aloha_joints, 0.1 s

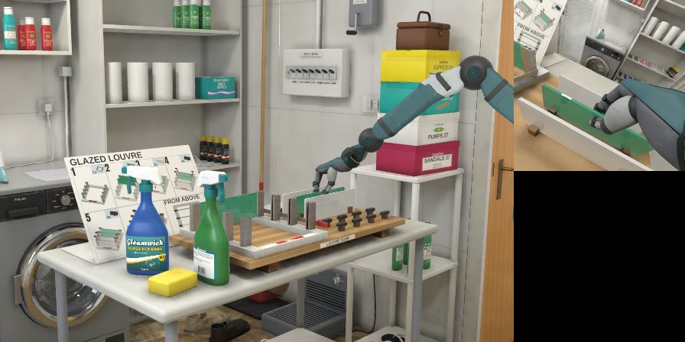R joints 67 40 92 3 30, 351 -623 107, 35 -7 -93, -2 -100 7, 1, tips 15 37 124, 21 53 126, 4 53 125. Torso joints 606. Base. Camera 1885 638 520, -70 -70 -17, -71 70 1
[1.178, 0.697, 1.598, 0.060, 0.520, 0.01, 0.015, 0.037, 0.124, 0.021, 0.053, 0.126, 0.004, 0.053, 0.125, 0.606, 0.000, 0.000, 0.000]

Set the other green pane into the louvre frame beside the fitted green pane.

[1.178, 0.688, 1.598, 0.068, 0.521, 0.00, 0.016, 0.048, 0.120, 0.020, 0.045, 0.123, 0.004, 0.049, 0.124, 0.606, 0.000, 0.000, 0.000]
